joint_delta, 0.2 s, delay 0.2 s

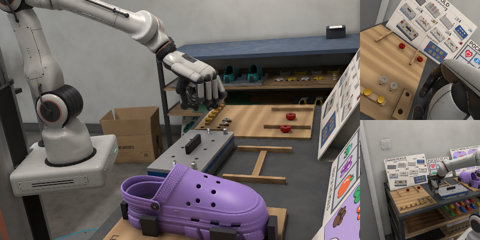R joints 13 -17 132 -21 32 11, 512 -102 877, 2 0 -100, 92 -38 2, 9, tips 25 44 153, 25 87 155, 9 62 104, -14 57 92, -30 56 83. Torso joints 333. Base. Camera 481 -1199 1224, -3 95 -31, 99 0 -11

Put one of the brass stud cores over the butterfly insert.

R427509499429515602504t500498502i499504501m499500502r500500502l500499502 B500500500
